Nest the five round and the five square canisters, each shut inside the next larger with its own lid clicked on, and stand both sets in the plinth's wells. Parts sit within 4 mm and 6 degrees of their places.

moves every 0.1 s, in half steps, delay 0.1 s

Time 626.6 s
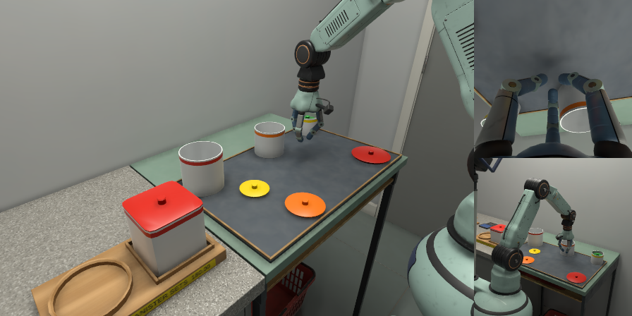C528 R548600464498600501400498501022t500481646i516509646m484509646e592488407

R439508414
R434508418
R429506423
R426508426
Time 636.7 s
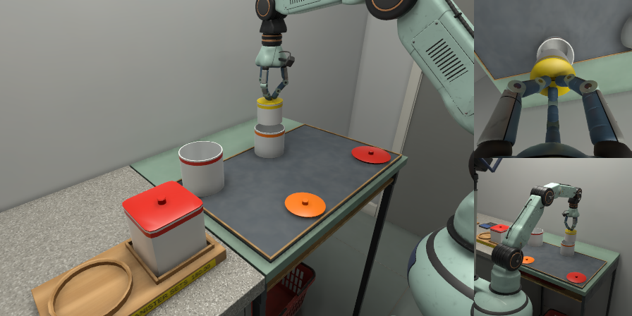C528 R524571483500600498400500501010t500488646i511506645m488507646e579500417

R502512475
R501532479500500502500
R500556492500500502500
R500574500
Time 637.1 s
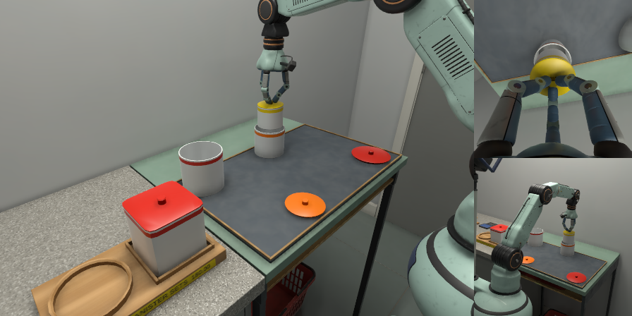C528 R524576479498600498400498501010t500488646i511506645m488507646e581498415

R500580500
R500570500
R500558500
R500540500
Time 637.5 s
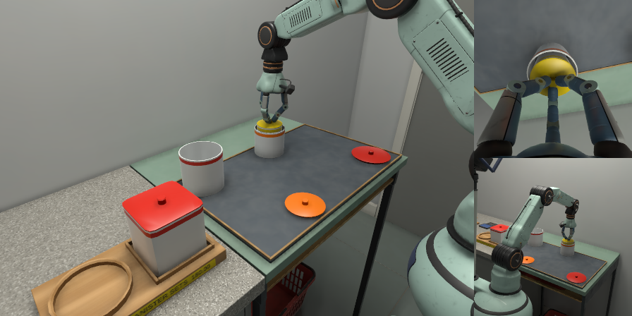C528 R524591479498600498400498501010t500488646i511506645m488507646e579500417

R500522500
R500508500
R500502500
hold
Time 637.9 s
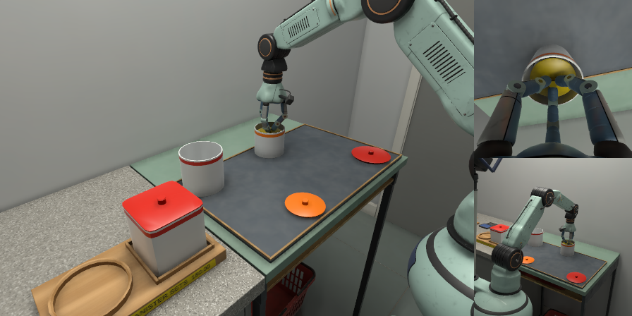C528 R524597479497600498400497501011t500487646i512507646m488507646e578502418

hold
Rt500509495i490493494m512493493
Rt500503498i496498498m504497498
Rt500499500i501501500m499501500
Rt500497500i502502500m497502500
Rt500496500i503502500m497502500
hold
Rt500498500
Rt500498500
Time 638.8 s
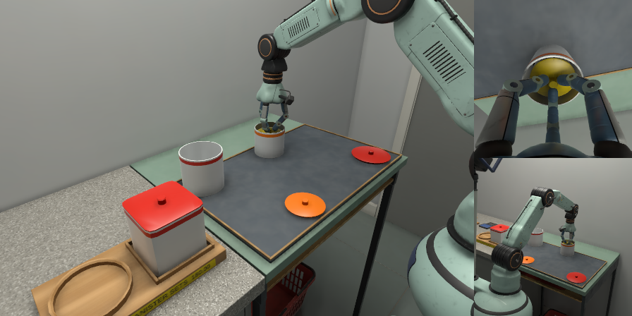C528 R524597479497600498400497501020t500482646i515509646m484509646e578502418

hold
Ri501500500m499500500
Ri501500500
Ri501501500
Ri501501500
R500498500i501500501
R500488500
R501478498
R511468487
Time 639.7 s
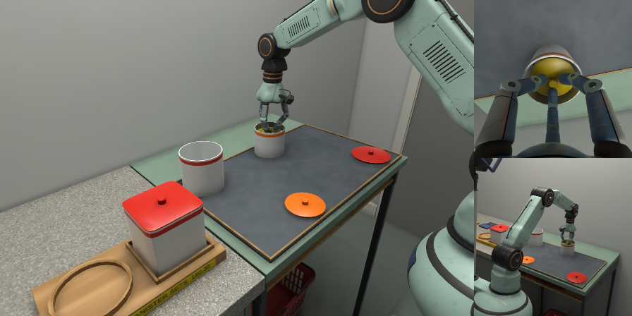C528 R524595479497600498400497501022t500481646i517509647m484509646e579501417

R523466469
R540476445
R553492425500500498500
R561504416
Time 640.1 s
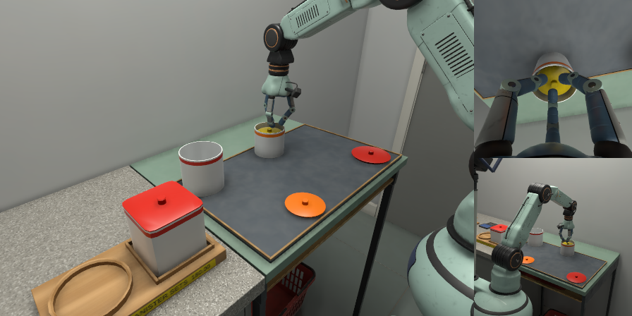C528 R531590470497600499400497501022t500481646i517509647m484509646e586491408

R564510412500500498500
R563512414
R563514414500500498500
R561516415
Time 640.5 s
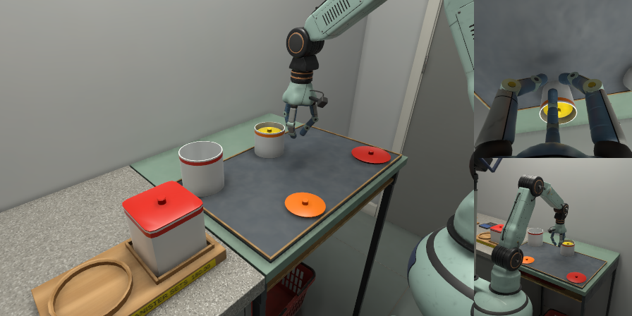C528 R543592453498600499400498501022t500481646i517509647m484509646e594483398

R561518416499500496500
R560522419
R554530427500500498500
R538534447
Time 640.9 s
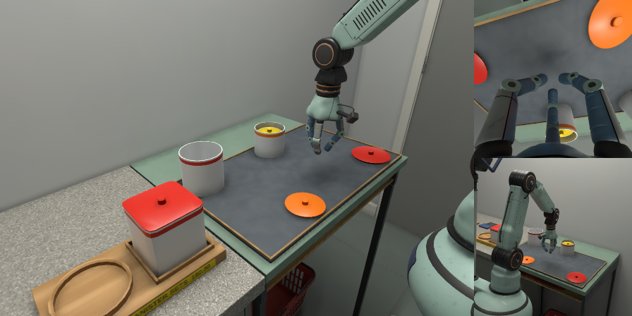C528 R557596435499600500400499501022t500481646i517509647m484509646e603477386

R523534469
R508520490
hold
R500500500
